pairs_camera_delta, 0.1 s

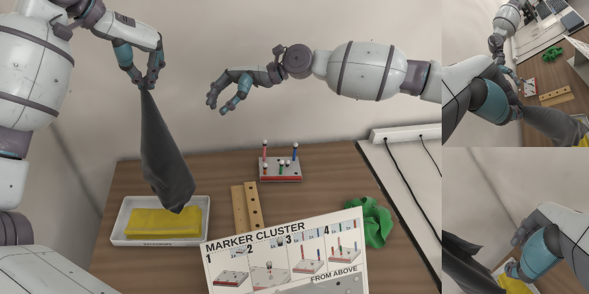R -7 -122 910, -62 78 -1, -63 -49 61, 35, tips 22 30 153, 30 86 155, 6 86 155. L -167 -149 714, 2 65 76, -95 25 -20, 0, tips 19 -46 154, 27 -62 155, 6 -58 153. Base. Camera 931, -6 -74 -66

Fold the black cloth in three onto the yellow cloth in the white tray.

R: position x=+0 y=+0 z=+0 grip=-1 thumb thumb_x=+0 thumb_y=+0 thumb_z=+0 index index_x=+0 index_y=+0 index_z=+0 middle middle_x=+0 middle_y=+0 middle_z=+0 | L: position x=+0 y=+0 z=+0 grip=+1 thumb thumb_x=+5 thumb_y=-28 thumb_z=-10 index index_x=+2 index_y=+18 index_z=-7 middle middle_x=+1 middle_y=+5 middle_z=-3 | base forward=+0 left=+0 turn_left=+0.0
